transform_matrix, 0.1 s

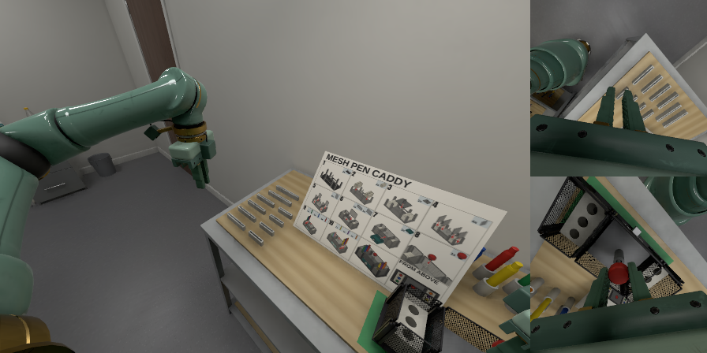R 362 -279 175, -2 -1 -100, -58 82 0, 28. L 432 332 279, 0 0 -100, 98 18 0, 13. Base. Camera 150 34 548, 76 33 -56, 39 -92 0
right matrix: -0.817 -0.577 -0.017 0.362 -0.577 0.817 -0.013 -0.279 0.021 -0.001 -1.000 0.175; gripper: 0.028
left matrix: -0.184 0.983 -0.002 0.432 0.983 0.184 0.004 0.332 0.004 -0.002 -1.000 0.279; gripper: 0.013
base: 0.000 0.000 0.000

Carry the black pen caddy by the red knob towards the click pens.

right matrix: -0.816 -0.577 -0.018 0.362 -0.577 0.816 -0.013 -0.278 0.022 -0.001 -1.000 0.170; gripper: 0.000
left matrix: -0.184 0.983 -0.002 0.431 0.983 0.184 0.003 0.333 0.004 -0.001 -1.000 0.279
